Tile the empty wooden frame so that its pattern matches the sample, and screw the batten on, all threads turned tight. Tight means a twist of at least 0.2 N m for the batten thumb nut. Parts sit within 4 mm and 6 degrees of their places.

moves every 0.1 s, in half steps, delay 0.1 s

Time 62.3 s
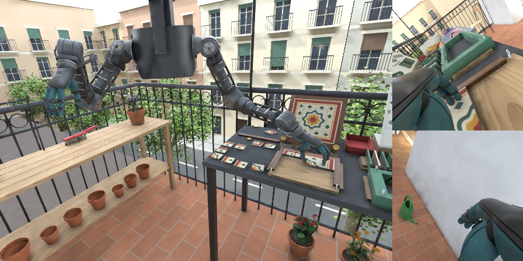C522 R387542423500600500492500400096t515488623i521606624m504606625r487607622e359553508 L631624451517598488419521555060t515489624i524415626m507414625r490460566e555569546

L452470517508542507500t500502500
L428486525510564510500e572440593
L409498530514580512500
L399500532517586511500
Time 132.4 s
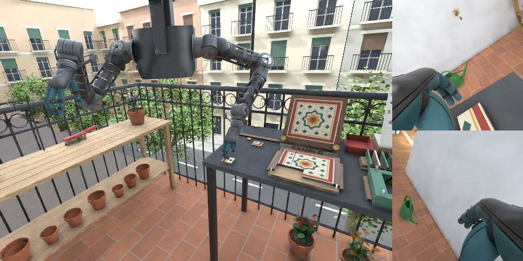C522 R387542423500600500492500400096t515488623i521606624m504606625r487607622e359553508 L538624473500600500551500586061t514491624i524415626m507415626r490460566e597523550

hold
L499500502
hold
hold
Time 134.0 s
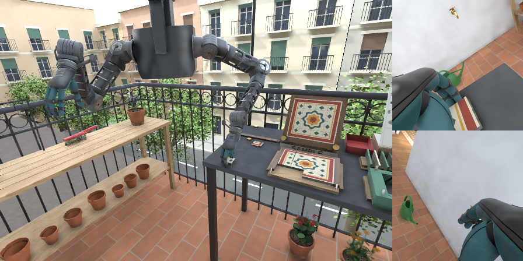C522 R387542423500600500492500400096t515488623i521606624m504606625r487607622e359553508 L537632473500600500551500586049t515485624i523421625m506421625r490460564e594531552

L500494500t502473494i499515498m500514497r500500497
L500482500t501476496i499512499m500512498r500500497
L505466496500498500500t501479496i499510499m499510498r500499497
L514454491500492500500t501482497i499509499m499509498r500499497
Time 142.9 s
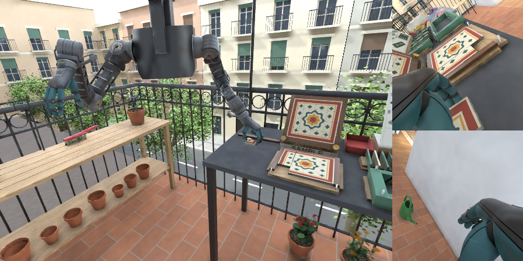C522 R387542423500600500492500400096t515488623i521606624m504606625r487607622e359553508 L570620493500600500417500556050t515487624i523422625m507422625r490458556e545553594

L480500389500518500500e537554411
L499500404500544500500e573514432
L514500419500568500500e609472450
L524498431501582503500e635438452
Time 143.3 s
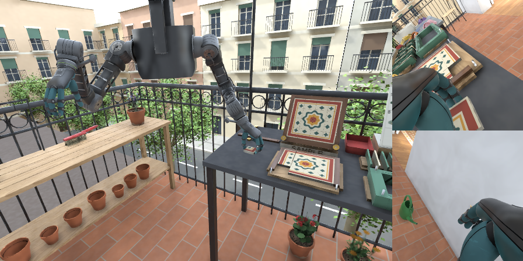C522 R387542423500600500492500400096t515488623i521606624m504606625r487607622e359553508 L567620472500600500431500572050t515487624i524422625m507422625r490457556e559557579

L528498431501586503500e644418439
L534498432499584502500e628414426
L540500435499580502500t501483498i499508499m499508498e602422421
L538498446499566502500e582422419
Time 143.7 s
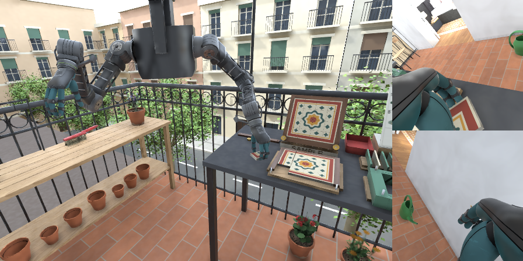C522 R387542423500600500492500400096t515488623i521606624m504606625r487607622e359553508 L574620458500600501483499598050t515487624i524422625m507422625r490457556e584542564

L535496455498552504500e574414417
L535498464499544502500e562412415
L537498465500542500500e537442427
L539500466500542500500e512484445
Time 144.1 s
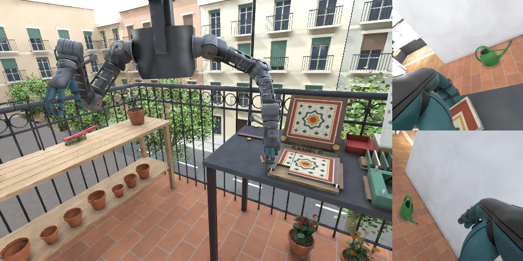C522 R387542423500600500492500400096t515488623i521606624m504606625r487607622e359553508 L581620449500600501520499598050t515487624i524422625m506422625r490457556e596526548

L537502465499542502500
L536504467499542502500
L529504472499534502500
L522508480500526500500
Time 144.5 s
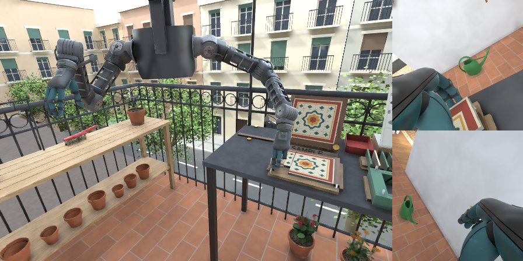C522 R387542423500600500492500400096t515488623i521606624m504606625r487607622e359553508 L589621442500600500547500588050t515487624i524422625m506422625r490457556e593533540

L514506491498514499500
hold
hold
hold
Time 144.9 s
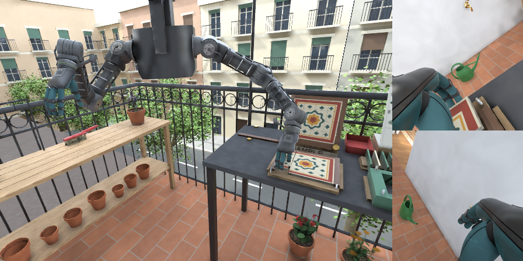C522 R387542423500600500492500400096t515488623i521606624m504606625r487607622e359553508 L591622440500600500555500584050t515487624i524422625m506422625r490457556e592536538

L500510496509500512500
L501522494515502522500
L500524491514502524500
L503518495509500514500
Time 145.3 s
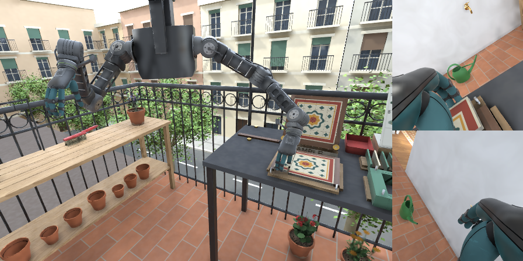C522 R387542423500600500492500400096t515488623i521606624m504606625r487607622e359553508 L591624439490599506555500583050t515487624i524422625m506422625r490457556e588541531

L506510497503500506500
L509506496500500500500
L504508497491500486500
L496512503485500474500
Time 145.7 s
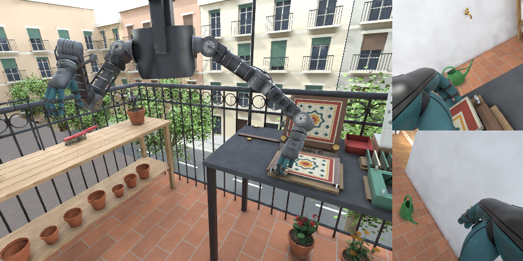C522 R387542423500600500492500400096t515488623i521606624m504606625r487607622e359553508 L592627438486599508555501583050t516487624i524422625m506422625r490457556e587542530

L494510506486500476500
L495506504491500486500t500487499i499506499m500506499
L496500500498500492500t501496500i500502500m500502500
L496496498506500494500t501501500i500499500m500499500
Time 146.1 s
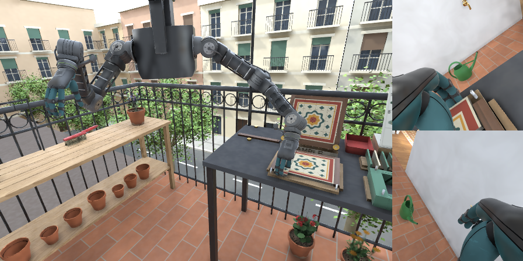C522 R387542423500600500492500400096t515488623i521606624m504606625r487607622e359553508 L591629439500600500555500583051t515488625i524422625m506422625r490457556e588541535

L493492496523500487500t501503500i500496500m500497500
L495488497533498481500t500504500i500495500m500495500
L506488510525498484500t500505500i500493500m500493500r500502504
L515494526t499502500i500496500m500495500r500503506
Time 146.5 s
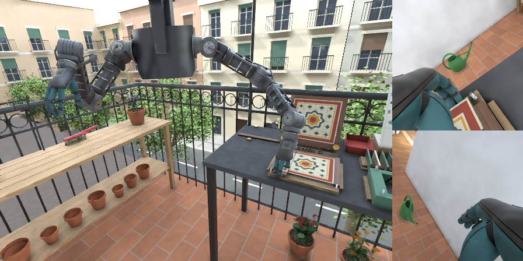C522 R387542423500600500492500400096t515488623i521606624m504606625r487607622e359553508 L591627439510598515554482582059t516492625i524417626m506418625r490457556e591536530

L519500533t499499500m500498500r500502508
L516500525
L508500511r500500504
hold
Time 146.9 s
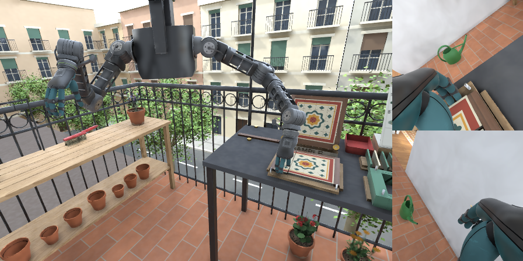C522 R387542423500600500492500400096t515488623i521606624m504606625r487607622e359553508 L594626444511598517554479582063t515492625i524414625m506414625r490460564e593533533

hold
hold
Le493514505
Le482536513
